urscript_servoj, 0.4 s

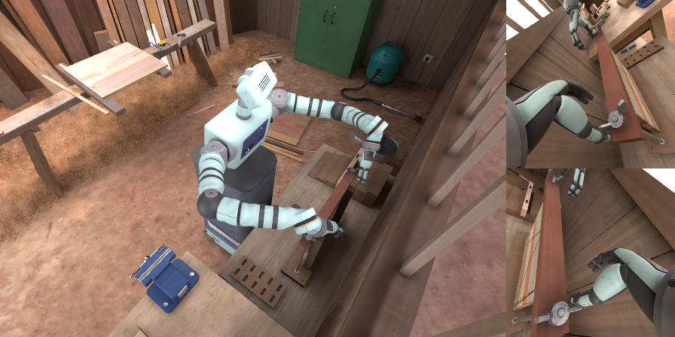R joints 110 76 -93 85 141 -60 -7, 595 -235 386, 3 4 -100, 67 75 5, 59, tips 16 5 105, 18 77 105, 4 77 105. L joints 84 46 -39 81 121 -95 11, 581 92 386, 2 -5 -100, -39 92 -5, 65, tips 12 1 104, 18 -76 106, 3 -77 105. Torso joints 217. Base. Camera 649 -737 1286, -38 51 -77, 80 59 0
servoj([1.9246, 1.3184, -1.6207, 1.4813, 2.4654, -1.0501, -0.1243]) # right
rq_move(68) # right
set_thumb([0.016, 0.005, 0.105]) # right
set_index([0.018, 0.077, 0.105]) # right
set_middle([0.004, 0.077, 0.105]) # right
servoj([1.4629, 0.8108, -0.6763, 1.4134, 2.1100, -1.6588, 0.1939]) # left
rq_move(50) # left
set_thumb([0.012, 0.001, 0.104]) # left
set_index([0.018, -0.076, 0.106]) # left
set_middle([0.003, -0.077, 0.105]) # left
set_torso([0.217])
set_base([0.000, 0.000, 0.0000])

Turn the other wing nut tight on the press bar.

servoj([1.8646, 1.4010, -1.5566, 1.5021, 2.5684, -1.1382, -0.2772]) # right
rq_move(65) # right
set_thumb([0.010, 0.004, 0.104]) # right
set_middle([0.003, 0.077, 0.105]) # right
servoj([1.4994, 0.7218, -0.6857, 1.3586, 2.1748, -1.7057, 0.0954]) # left
rq_move(61) # left
set_thumb([0.010, -0.003, 0.104]) # left
set_index([0.018, -0.076, 0.105]) # left
set_middle([0.004, -0.077, 0.106]) # left
set_base([0.000, 0.000, -0.0002])
